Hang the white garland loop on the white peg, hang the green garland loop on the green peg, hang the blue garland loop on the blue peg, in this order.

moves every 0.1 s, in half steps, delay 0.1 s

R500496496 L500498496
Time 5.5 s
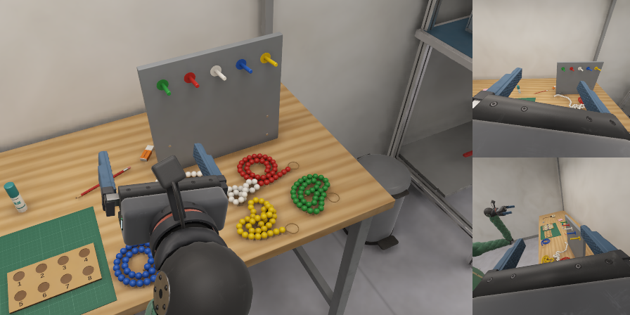C543 R595583483405507471470497595110e695692473 L471591350464507593592522534110e456698255

L501498497
L499500503500502496500
L498502515501504490500e501502509
R501498497 L496506528499504484500e497498511
L494512539498506478500e496494517
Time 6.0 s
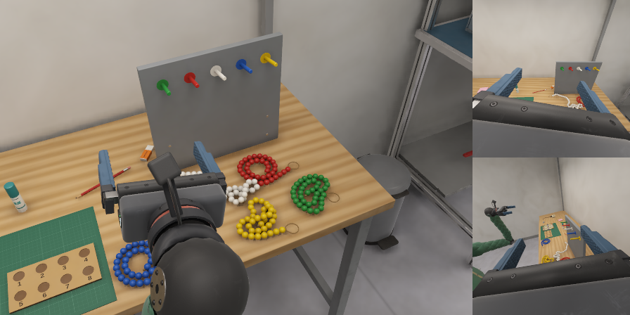C543 R595583482405507471470497595110e695692472 L471592353466509594593517532110e456697256

L493518549497508472500e495492522
L493522561494508464500e492488529
L493526572493508458500e490484530
L495534580491508454500e490482530
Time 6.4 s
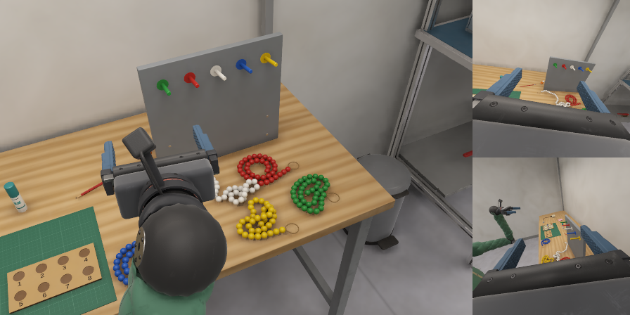C543 R595583483405507471470497595110e695692472 L469596366475520595596495527110e454694261

L498542588487506449500e489480535
L499548597484504444500e487474541
L499556602482502441500e487472536
L501564600479498440500e487470536
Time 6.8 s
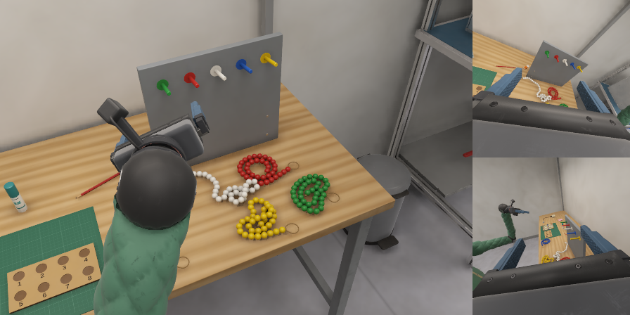C543 R595583483405507471470497595110e695692473 L468608390492539592586456526110e451688269

L502572599474492439500e487466541
L502582599470488436500e488462542
L503590597468482437500e488458542
L501594589466478441500e488460542
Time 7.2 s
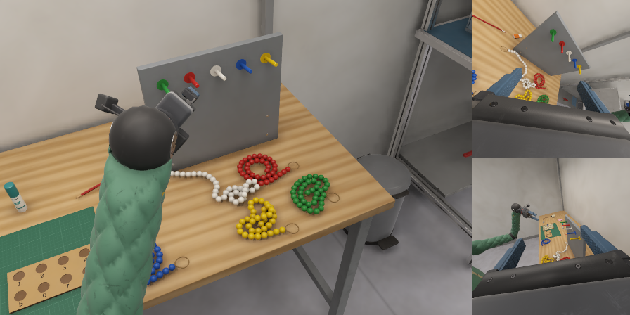C543 R595583483405507471470497595110e695692472 L468624410506556583559431542110e448679276

L496598582462472441500e488456542
L490602572461466444500e491454543
L486602561462464450500e493456537
L480602552460460454500e493456535
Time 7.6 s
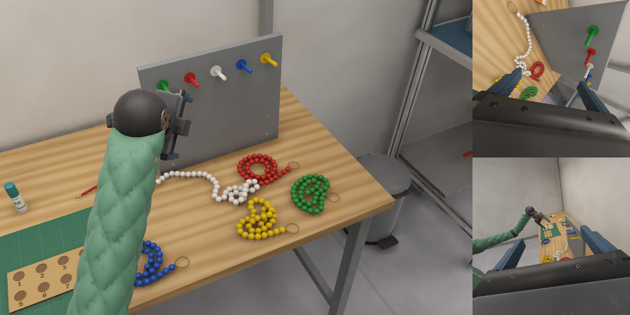C543 R595583483405507471470497595110e695692473 L467649430518574565510433574110e445669284

L472602543459456457500e494454536
L468596532462454465500e496456535
L461588521465454470500e497458533
L457582515467454473500e498462532
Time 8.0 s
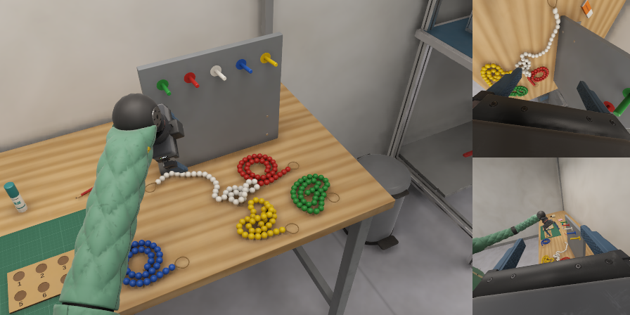C543 R595583483405507471470497595110e695692473 L460671438521585548466460585110e444659290

L455576507469454477500e499462529
L453568500471456480500e501468528
L452556494474460485500e502472529
L455548492478462488500e501472525
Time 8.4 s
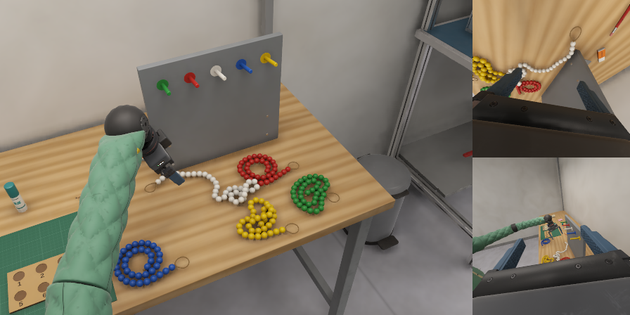C543 R595583483405507471470497595110e695692473 L451686439522590537437484576110e443651293

L461536491483468492500e502478522
L465530489485472495500e503486524
L470522490488478496500e504488521
L481514493493486497500e503492517
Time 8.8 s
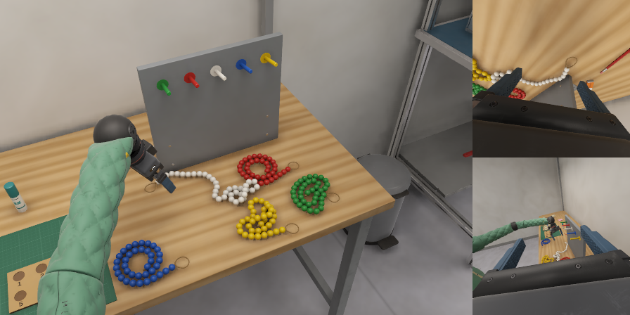C543 R595583483405507471470497595110e695692472 L442694438520593530420497560110e443646295

L488506496496492498500
L495500496497496499500
hold
hold
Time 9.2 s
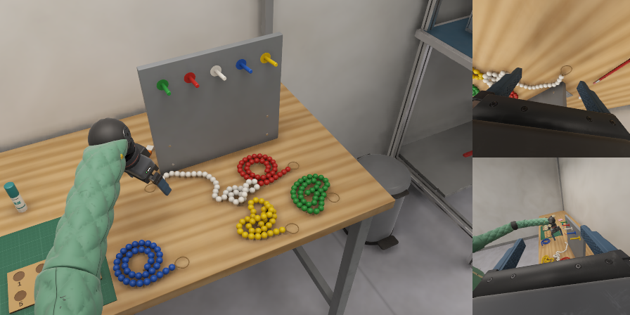C543 R595583483405507470470497595110e695692472 L440696437519594528417501556110e443645295

hold
hold
L500496496
L500494496
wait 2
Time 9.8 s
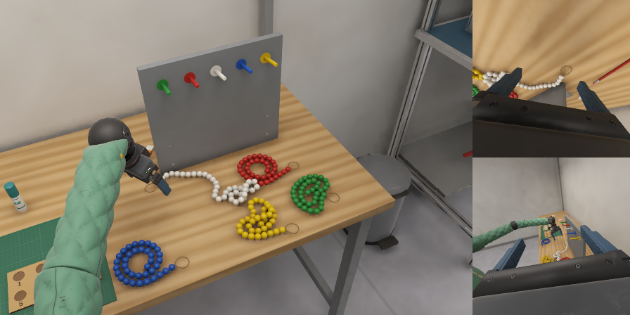C543 R595583483405507470470497595110e695692473 L440696437519594528417500556110e443645295

L502496496
hold
L500498500501500502460
L498504508501502502460
L499512514500504500460
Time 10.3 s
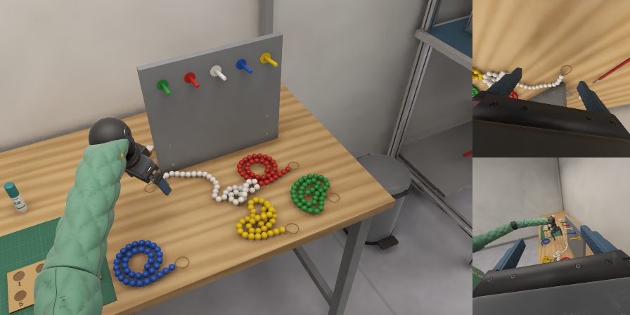C543 R595583482405507471470497595110e695692472 L440696438519594528417500556098e443645296

L498516520500504500460
L497516523502504499460
L499516522502504499474
L499516522500506500500
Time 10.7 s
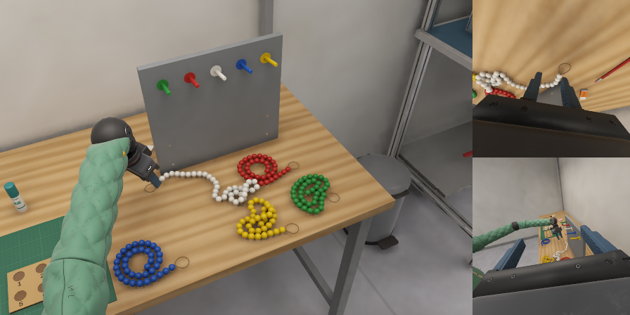C543 R595583483405507470470497595110e695692473 L439701444521594527420500560032e445647301

L497516523
L500516523501504502500
L497516523501506502500
L499514522
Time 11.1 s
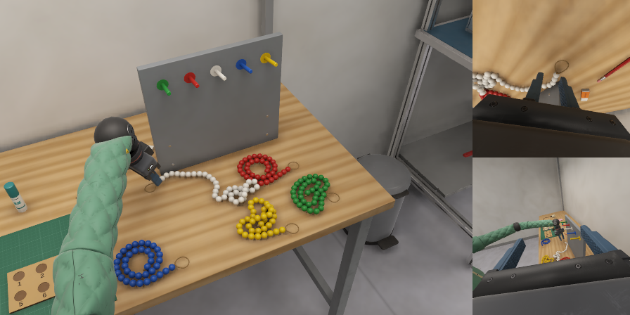C543 R595583483405507470470497595110e695692473 L439705449521594527422500562032e447649308

L501518521502504499500
L502520518
L504522514501502502500
L505524509
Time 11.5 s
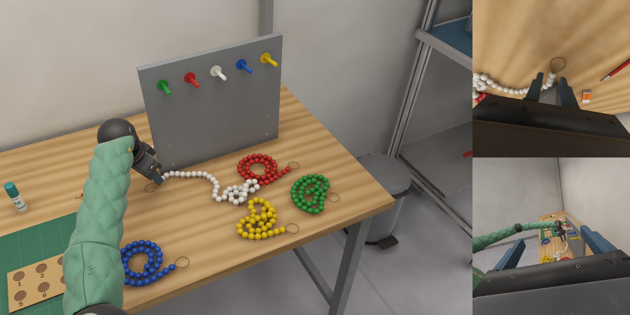C543 R595583483405507470470497595110e695692473 L439709453522594527423500564032e449652313

L505524504500500500500
L506518501
L503508501
L502500499
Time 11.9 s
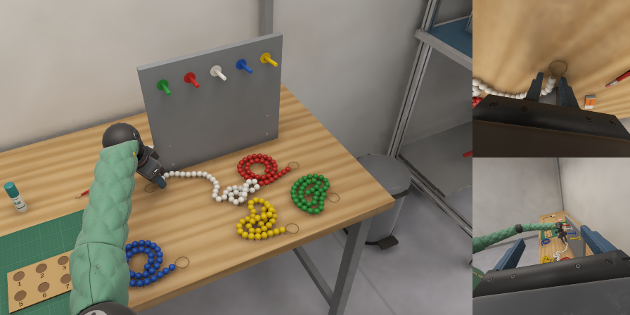C543 R595583483405507470470497595110e695692473 L440714454522594526423500564032e449654314

hold
L501496497500500500468
hold
hold
hold
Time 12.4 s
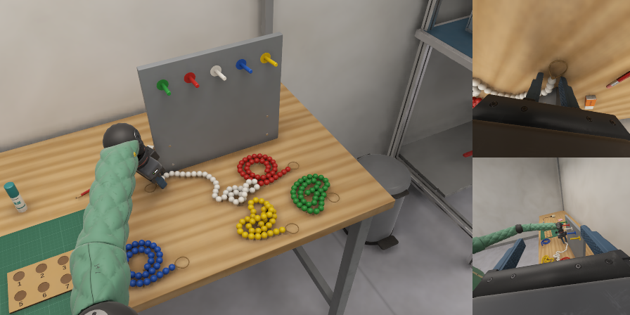C543 R595583483405507470470497595110e695692473 L440714455522594526423500564015e449654314

hold
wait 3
L499486491
L499472484
L499456475
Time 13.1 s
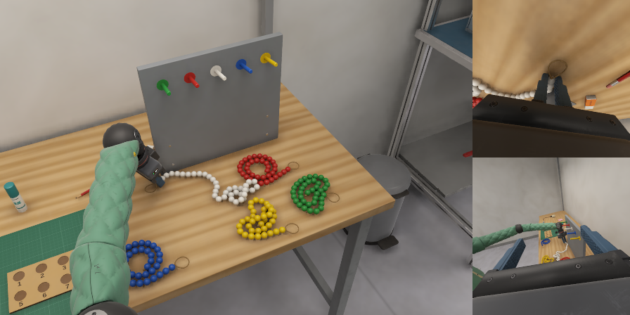C543 R595583483405507470470497595110e695692473 L440712454522594526423500564014e449653313

L501448467500502500500
L507444458496514505500
L515442456494526509500
L519440455492532510500
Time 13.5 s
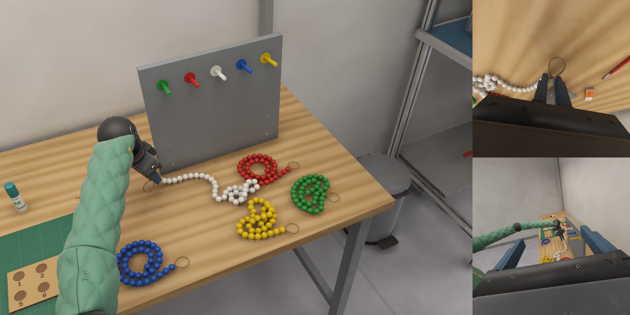C543 R595583482405507471470497595110e695692472 L441702446521595524428499569014e446646306

L526442454490534511500
L528442457490534513500
L530442461491534512500
L535442469492536510500
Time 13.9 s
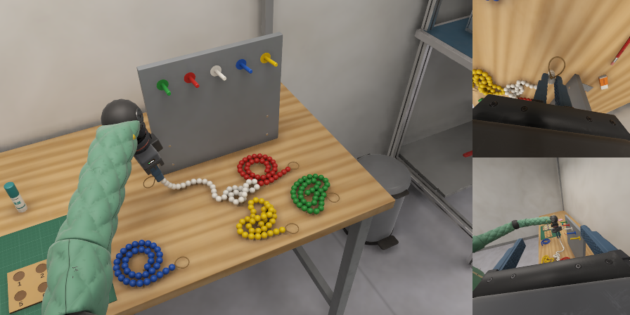C543 R595583483405507470470497595110e695692473 L448688436516598511451498587014e444638303

L540440478494536509500
L545440486497536507500
L550438493499536506500
L551440499499536506500
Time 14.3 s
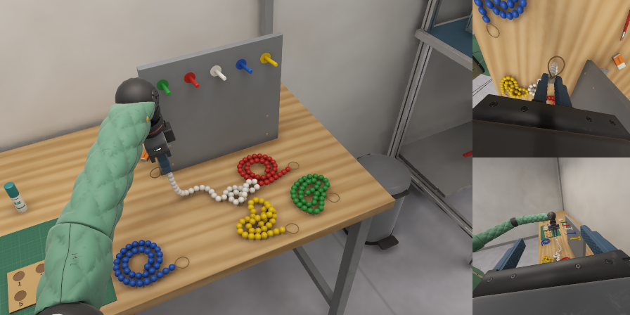C543 R595583483405507470470497595110e695692473 L457675434512599504476499597014e445631304

L554438504500536504500
L554440504500536504500e513468537
L556440503499538506500
L555438506500538504500
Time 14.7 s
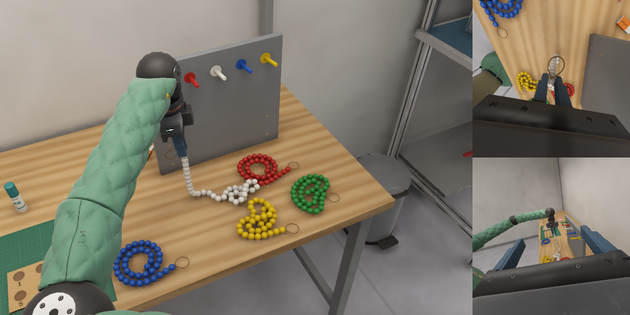C543 R595583483405507470470497595110e695692473 L468664435509600501501499600014e447623310

L553442510500536504500
L552448515501536506500
L552450520499536506500
L550454523498534501500
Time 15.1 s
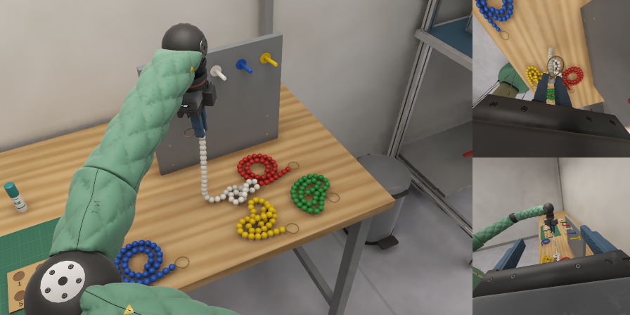C543 R595583483405507470470497595110e695692473 L481651439505600499532500595014e450616317

L549460526499536498500
L547466530497536495500
L543468532497536495500
L543470535497536495500e537466557
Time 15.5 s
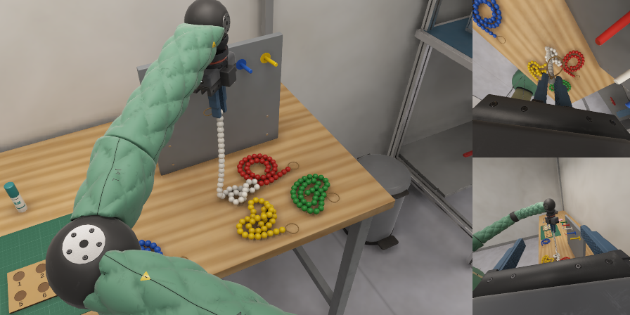C543 R595583483405507470470497595110e695692473 L491644446507600495557500582014e456613328

L540472534497532495500e540458558
L534478528497526495500e535480553
L521488520500518496500
L507494507501508497500
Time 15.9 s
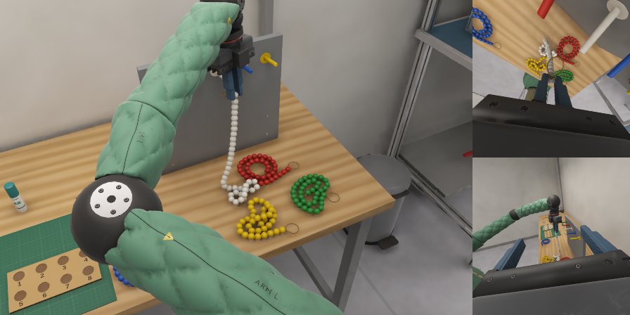C543 R595583483405507470470497595110e695691473 L498640453509599491572500570014e462607336

L502494499
hold
hold
hold
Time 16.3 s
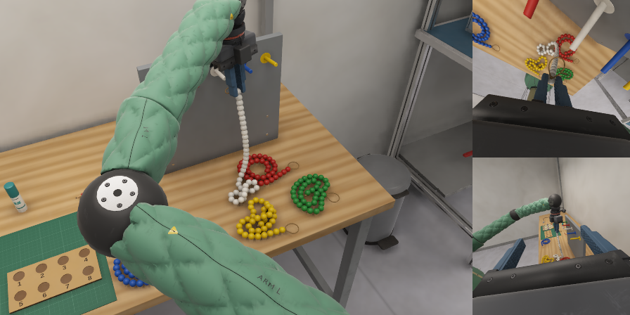C543 R595583482405507470470497595110e695691473 L498640453509599491572499569014e462607337

hold
hold
hold
hold
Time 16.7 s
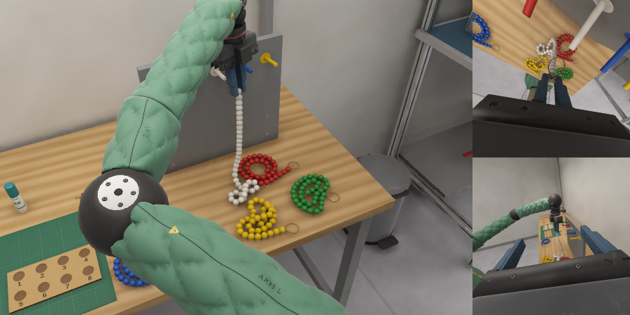C543 R595583483405507471470497595110e695691473 L498640454509599491572499569014e462607337

hold
hold
L501498497
hold
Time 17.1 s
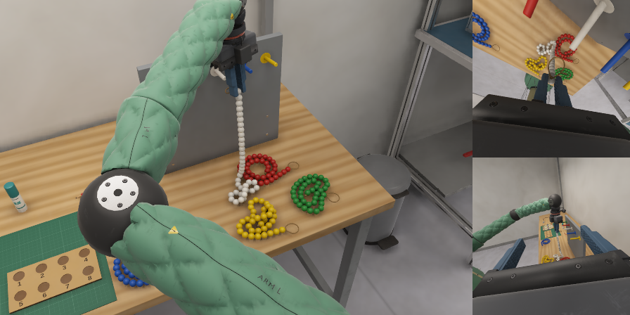C543 R595583483405507470470497595110e695691473 L498640454509599491572499569014e462607337

hold
L500496496500502500500
L498496497500508500500e510494513
L497496499500516500500e513486513
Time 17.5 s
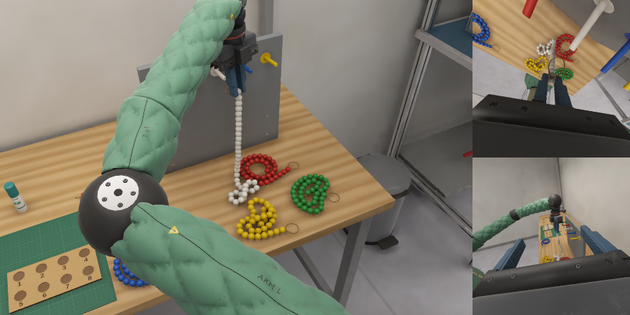C543 R595583483405507470470497595110e695692473 L498640454509599491574499567014e462606337

L496494500500524500500e515482517
L491494501500532500500
L489494502500536500500
L489496502500536500500e514506522
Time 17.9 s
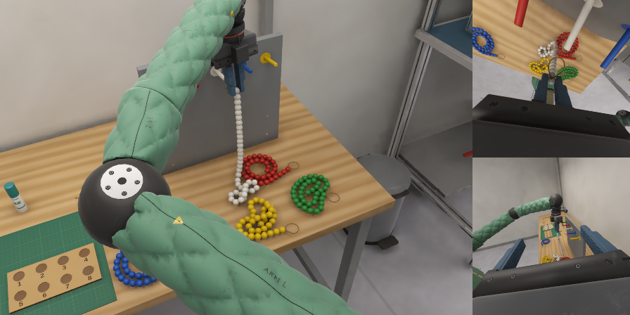C543 R595583483405507471470497595110e695691473 L496639455507599489587499549014e464603338

L489496502500538500500e518482517
L491494501502538499500e517474513
L491492501503538501500
L491494501501536502500
